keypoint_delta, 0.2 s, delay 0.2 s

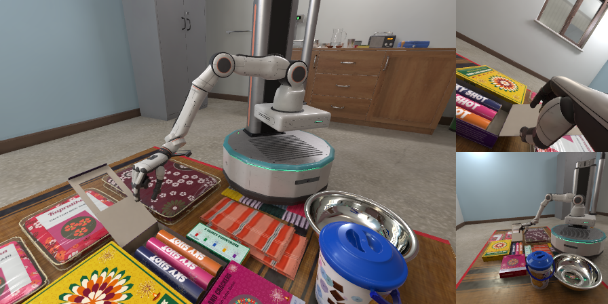R -336 538 705, -12 88 -45, -54 -44 -71, 35, tips 22 27 177, 22 105 178, 9 62 105, -14 57 94, -30 56 85. Camera 709, 1 42 91, 100 -2 0

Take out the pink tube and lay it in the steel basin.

R504523401511507536516527535t500500501i500500500m500500501r500500500l501499500
